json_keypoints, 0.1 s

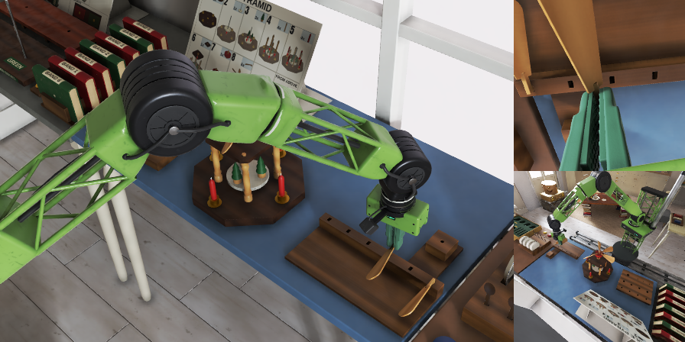R 1021 -179 842, 3 0 -100, -47 88 -1, 4. Base. Camera 418 -927 1950, 28 67 -68, 90 -44 -6
{"arm": {"points": [1017.4, -179.1, 961.8, 1027.2, -189.3, 842.0, 1015.8, -168.0, 841.7]}, "base": [0.0, 0.0, 0.000]}

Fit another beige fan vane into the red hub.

{"arm": {"points": [998.8, -130.3, 986.1, 1007.5, -137.9, 866.3, 994.9, -122.3, 866.0]}, "base": [0.0, -0.1, 0.000]}
